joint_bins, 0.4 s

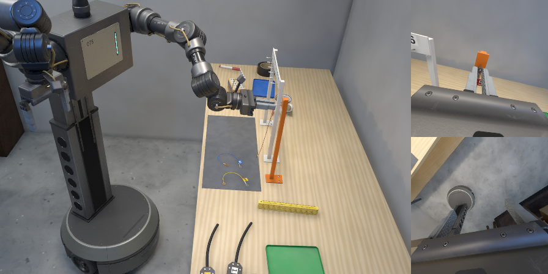R joints -2 138 14 113 -75 47 127, 363 -470 524, 0 0 -100, 0 -100 0, 110. L joints 98 -11 -132 51 -70 -50 10, 807 146 379, 87 49 -11, 49 -87 0, 11. Torso joints 852. Base. Camera 1167 -1037 1157, -37 70 -61, 87 50 3

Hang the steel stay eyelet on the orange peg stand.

128 128 128 128 128 128 128 255 125 133 136 122 138 121 111 20 128 128 128 128
